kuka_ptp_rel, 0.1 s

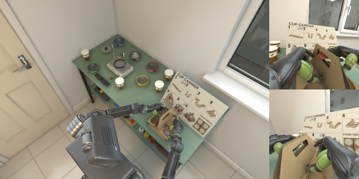R joints 15 13 -22 93 47 -31 17, 552 -20 90, 25 76 -60, 93 -2 37, 47, tips 14 4 124, 15 89 126, 6 44 74, -10 40 66, -22 39 60. L joints 23 27 -37 92 48 -22 32, 556 40 89, 23 -75 -62, -93 2 -37, 47, tips 15 -5 124, 15 -90 125, 6 -43 74, -10 -40 66, -21 -39 59. Torso joints 434. Base. Camera -12 -273 1266, 40 43 -81, 71 -70 -3

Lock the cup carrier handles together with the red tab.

R: PTP_REL {A1 -0.60, A2 -0.48, A3 -0.21, A4 0.27, A5 -1.56, A6 1.58, A7 -0.95}
R: GRIP(47.1)
L: PTP_REL {A1 -0.92, A2 -0.62, A3 0.32, A4 0.21, A5 -1.97, A6 1.53, A7 -0.81}
L: GRIP(47.7)
